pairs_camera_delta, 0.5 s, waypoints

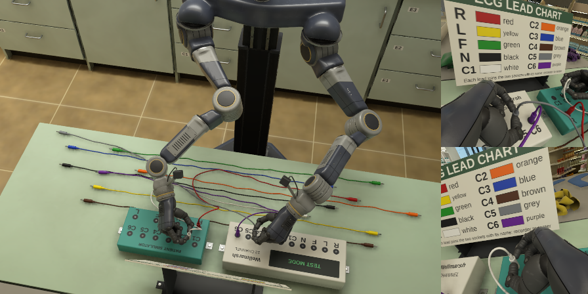R -93 276 1475, 69 67 28, -43 69 -59, 1, tips 18 35 107, 19 57 109, 6 45 62, -10 43 55, -22 42 51. L 100 259 1469, -71 28 65, 25 -76 60, 1, tips 17 -35 106, 18 -57 108, 7 -46 62, -10 -44 55, -22 -42 50. Base. Camera 1427, 1 -61 -80

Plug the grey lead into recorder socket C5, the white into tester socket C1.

R: position x=+18 y=+15 z=+3 rotation rx=-0.5 ry=+3.0 rz=-1.7 grip=-1 thumb thumb_x=+2 thumb_y=+11 thumb_z=-6 index index_x=+1 index_y=-10 index_z=-6 middle middle_x=+0 middle_y=+0 middle_z=+0 ring ring_x=+0 ring_y=-1 ring_z=+0 little little_x=+0 little_y=+0 little_z=+0 | L: position x=-16 y=+3 z=+11 rotation rx=-0.2 ry=-0.3 rz=+0.3 grip=-1 thumb thumb_x=+1 thumb_y=-9 thumb_z=-5 index index_x=+1 index_y=+9 index_z=-6 middle middle_x=+0 middle_y=+0 middle_z=+0 ring ring_x=+0 ring_y=+0 ring_z=+0 little little_x=+0 little_y=+0 little_z=+0 | base forward=+0 left=+0 turn_left=+0.0
